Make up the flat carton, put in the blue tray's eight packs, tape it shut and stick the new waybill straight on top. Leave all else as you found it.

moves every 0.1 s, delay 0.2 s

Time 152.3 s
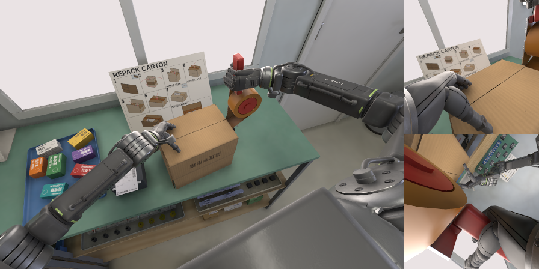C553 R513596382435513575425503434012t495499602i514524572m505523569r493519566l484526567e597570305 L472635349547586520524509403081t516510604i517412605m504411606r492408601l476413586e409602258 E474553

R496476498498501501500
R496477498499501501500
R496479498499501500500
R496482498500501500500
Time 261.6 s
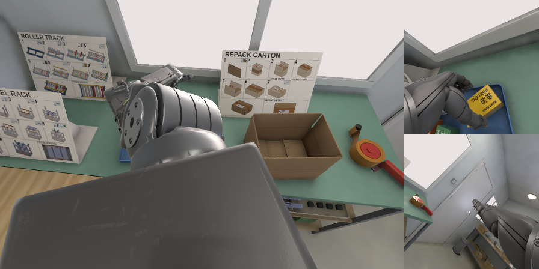C557 R625618180547577544556436552025t547587563i522621582m504629585r485622582l466604571e535569113 L463671419513599491551486415064t513499605i518422605m503422605r490421602l477421590e449592337 E575557

L500526499
L500519499
hold
hold
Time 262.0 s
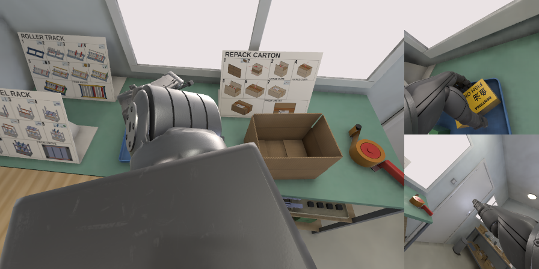C557 R625618180547577544556436552025t547587563i522621582m504629585r485622582l466604571e535569113 L463680419513599491551486415064t513499605i518422605m503422605r490421602l477421590e456596338 E575557

hold
hold
hold
hold
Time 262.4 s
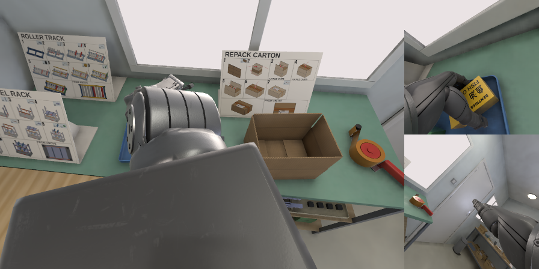C557 R625618180547577544556436552025t547587563i522621582m504629585r485622582l466604571e535569113 L463683419513599492551486415064t513499605i518422605m504423605r490421602l477421590e458597339 E575557

hold
L499500500
hold
Lm499500501
L499500500m499499501
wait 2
Lt500499500i500502500m500502500r500503500l500502501
Lt500493500i500508500m500508500r500508500l500508502
Lt500490500i500512500m500512500r500512500l500512501
Lt500490500i500511500r500510500l500506501
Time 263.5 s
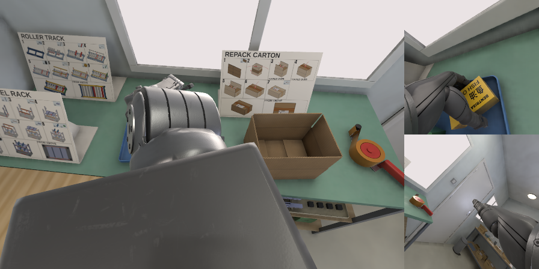C557 R625618180547577544556436552025t547587563i522621582m504629585r485622582l466604571e535569113 L463682419513599492551486415063t513499605i518423605m503424605r490423602l477422591e459597339 E575557

Lt500492500i500505500m500502500r500505500l500503500
Lt500495500m500502500r500505500l500504500
Lt501478497i500511499m500506499r500503500
Lt502464490i499519496m500511497r500505499
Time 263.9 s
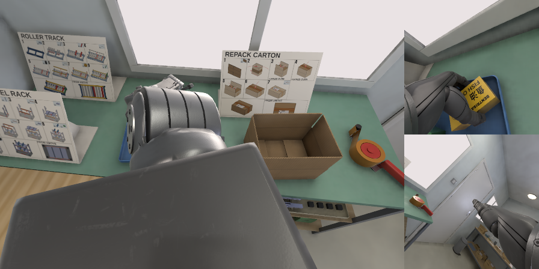C557 R625618180547577544556436552025t547587563i522621582m504629585r485622582l466604571e535569113 L463683419513599492551486415048t513492605i518432606m503432606r490433602l477432592e459597339 E575557

Lt503460487i499521495m501512496r500506499
Lt503460486i499524494m501515496l500502500
Lt502464489i500523495m501514497
Lt500469491i500520496m500513497r500505499
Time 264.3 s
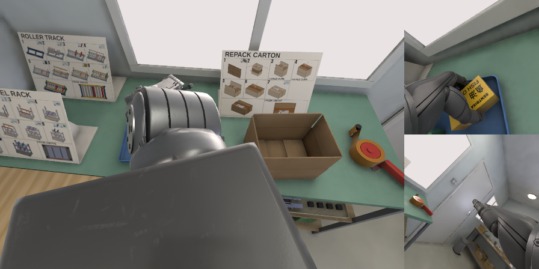C557 R625618180547577544556436552025t547587563i522621582m504629585r485622582l466604571e535569113 L463683419513599492551486415044t514489605i517433605m503433605r489433602l477435592e459597339 E575557

Lt499475494i501517497m500510498r500504499
L499498499t498481496i500513498m500508498r500503500l501501500
L499495499t497486498i500510499m501507499r501502500
L499484499t497488499i500508499m501506499l501500500
L500470500t497488499m501505499
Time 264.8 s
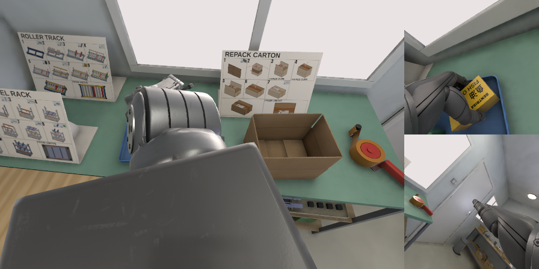C557 R625618180547577544556436552025t547587563i522621582m504629585r485622582l466604571e535569113 L463683419513599492551486415044t514490604i517433605m503433605r489434602l477435592e459597339 E575557

L499454499t499484498i500508499m500506499r500502500e462476496
L499441499t500476496i500511498m500507498
L499432499t501471494i500514497m500509498r500503499l499500500
L500427499t502470494i500515497
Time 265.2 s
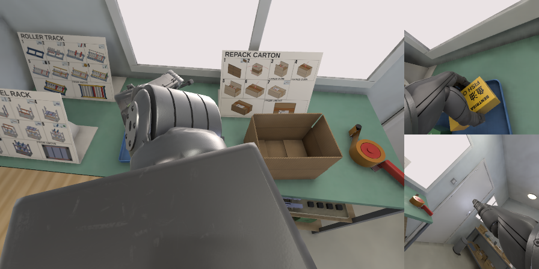C557 R625618179547577544556436552025t547587563i522621582m504629585r485622582l466604571e535569113 L463675419513599492551486415046t512492604i518434605m503434605r490434602l477435592e452594337 E575557

L501424499t502471494e472476492
L501427499t502472495i500514498l500501500e478481492
L500446499500501500500t501474495i499513498r500503500
L500468500t501476496m500508498
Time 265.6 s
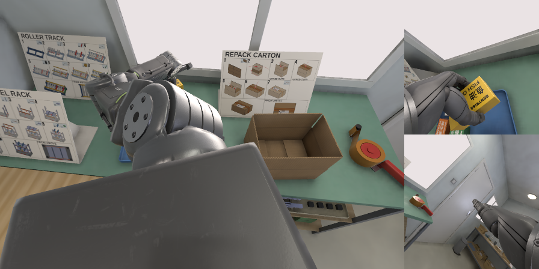C557 R625618180547577544556436552025t547587563i522621582m504629585r485622582l466604571e535569113 L463654419513599492551486415044t512491604i518434605m503434605r490434602l477434592e440584336 E575557

Lt501477496i499512498
Lt501479497
Lt500479497i500511498m501507498
Lt500480497
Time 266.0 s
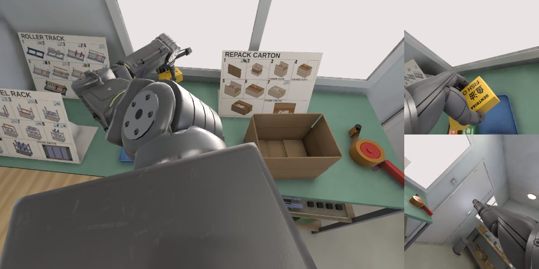C557 R625618180547577544556436552025t547587563i522621582m504629585r485622582l466604571e535569113 L463640419513599492551487415045t513491604i517434605m503434605r490434602l477435592e436581335 E575557

B501499504
Lt500477496i500512498 B502494517
Lt500475495i500513498m500508498l500501500 B504488536
Lt501474495i500514498 B507483552
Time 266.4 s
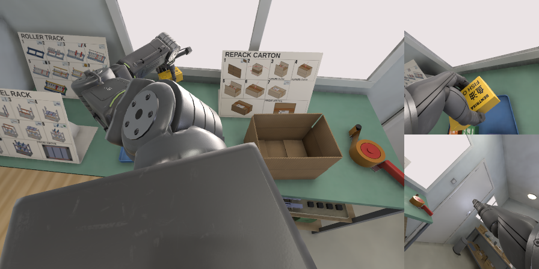C557 R625618179547577544556436552025t547587563i522621582m504629585r485622582l466604571e535569113 L463640419513599492550486415045t513491604i517434605m503434605r490434602l477435592e436581335 E575557

Lm500509498 B509481562
B509480565
B508481561
Lt500476496i500513498 B507484551
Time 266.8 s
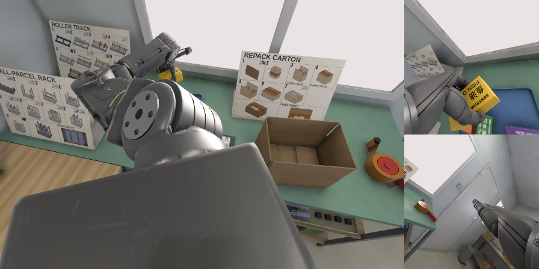C557 R625618179547576544556436552025t547587563i522621582m504629585r485622582l466604571e536569113 L463640419513599492551486415045t513491604i518434605m503434605r490434602l477435592e437581334 E575557

B504489535
B502495516
Lt500477496i500512498m500508498
hold
